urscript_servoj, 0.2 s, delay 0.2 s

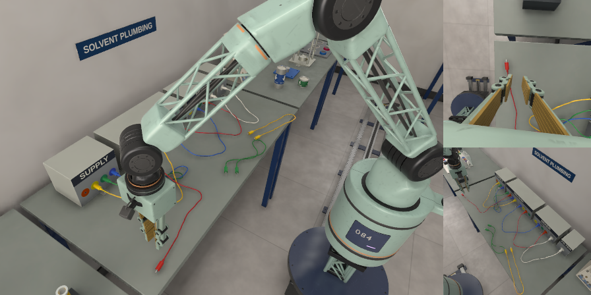R joints 43 41 93 -1 46 -37, 641 -566 901, -1 -1 -100, -8 -100 1, 30. Torso joints 41. Camera 959 -192 1651, -67 -37 -65, -52 85 5
servoj([0.7428, 0.7142, 1.6154, -0.0147, 0.8094, -0.6495])
rq_move(211)
set_torso([0.041])

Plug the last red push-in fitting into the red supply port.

servoj([0.6865, 0.7221, 1.6030, -0.0008, 0.8152, -0.8091])
